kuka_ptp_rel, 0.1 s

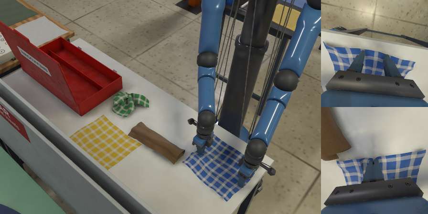R joints -14 16 68 0 -84 -52, 511 -109 14, 0 0 -100, -92 40 0, 3. L joints -11 35 38 0 -73 -103, 603 112 20, 1 0 -100, 91 -41 0, 54. Torso joints 822. Base. Camera 1490 -24 1305, -66 -20 -72, -31 95 3

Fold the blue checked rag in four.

R: PTP_REL {A1 0.04, A2 -0.30, A3 1.64, A4 0.00, A5 -1.34, A6 -0.04}
R: GRIP(5.2)
L: PTP_REL {A1 0.00, A2 -0.84, A3 2.79, A4 0.00, A5 -1.94, A6 0.00}
SET_torso({t1 -6.1})
